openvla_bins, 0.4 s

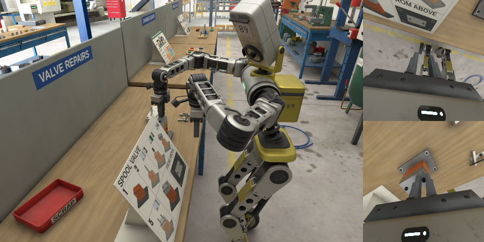R -104 -35 1317, 1 87 49, 45 -44 78, 12. L 60 44 1008, 0 88 48, 10 -48 87, 26. Base. Camera 742, -1 -88 -48

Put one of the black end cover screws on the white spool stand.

131 129 127 128 128 128 28 128 128 128 128 128 128 59 128 128 128
